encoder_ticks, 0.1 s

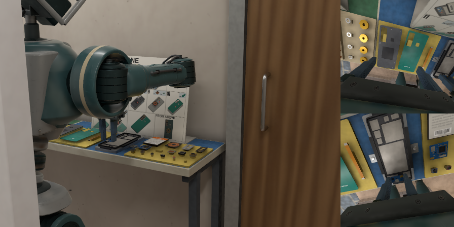R joints 87 10 -98 100 -94 82 -90, 377 32 44, 0 0 -100, 1 -100 0, 32. L joints 98 59 -97 112 -87 88 -128, 426 261 118, 0 0 -100, 1 -100 0, 110. Torso joints 398. Base. Camera -867 -924 527, 84 48 -25, 49 -87 -1
3040,2163,931,3184,976,2983,1020,32,3158,2720,947,3317,1060,3052,597,110,398,0,0,2048

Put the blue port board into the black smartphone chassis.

3033,2143,928,3169,969,2978,1026,30,3157,2720,947,3317,1060,3052,597,110,398,0,0,2048
